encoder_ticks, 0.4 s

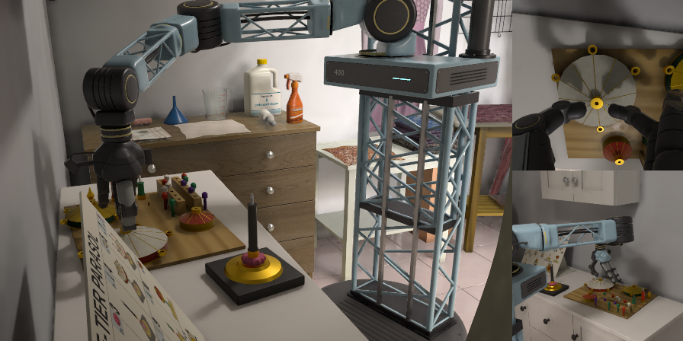R joints 41 90 76 82 -88 76 146, 833 -32 873, 0 1 -100, -26 -97 -1, 33, tips 0 -30 157, 30 119 162, 0 27 160, -30 124 157. Torso joints 630. Base. Camera 1204 899 1283, -58 -76 -30, -79 61 -2
2512,3076,2916,2979,1044,2913,3708,33,0,-30,157,30,119,162,0,27,160,-30,124,157,630,0,0,2048

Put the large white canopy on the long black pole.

2508,3084,2904,2973,1040,2900,3707,34,0,-30,157,30,124,156,0,27,160,-30,124,158,630,0,0,2048
